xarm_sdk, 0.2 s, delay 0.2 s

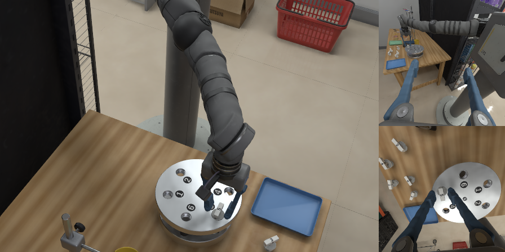R 690 -505 134, 3 -1 -100, -91 -41 -2, 34. L 355 126 389, -11 -95 -28, -99 11 -1, 124. Camera 1102 -1046 1145, -48 48 -74, 66 75 6
right.set_servo_cartesian([689.8, -504.7, 133.5, -178.8, -1.2, -65.7])
right.set_gripper_position(234)
left.set_servo_cartesian([354.9, 126.0, 388.7, -178.1, -73.6, -98.3])
left.set_gripper_position(850)

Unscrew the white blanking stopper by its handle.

right.set_servo_cartesian([689.9, -504.7, 121.0, -178.6, -1.4, -65.9])
